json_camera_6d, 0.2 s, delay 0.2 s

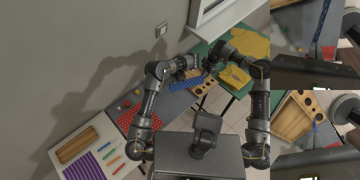R 455 -106 1286, -12 55 83, 23 83 -51, 2. L 261 -54 1285, -13 54 83, 23 83 -51, 2. Base. Camera 2083, -12 -50 -86
{"right": {"position": [0.455, -0.106, 1.286], "rotation": [0.967, -0.125, 0.224, 0.226, 0.829, -0.512], "gripper": 0.002}, "left": {"position": [0.261, -0.054, 1.285], "rotation": [0.966, -0.123, 0.230, 0.226, 0.831, -0.509], "gripper": 0.002}, "base": [0.000, 0.000, 0.000]}

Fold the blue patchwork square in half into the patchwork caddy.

{"right": {"position": [0.455, -0.106, 1.286], "rotation": [0.967, -0.125, 0.223, 0.225, 0.829, -0.512], "gripper": 0.003}, "left": {"position": [0.261, -0.054, 1.285], "rotation": [0.966, -0.122, 0.229, 0.226, 0.831, -0.508], "gripper": 0.003}, "base": [0.008, 0.000, -0.035]}
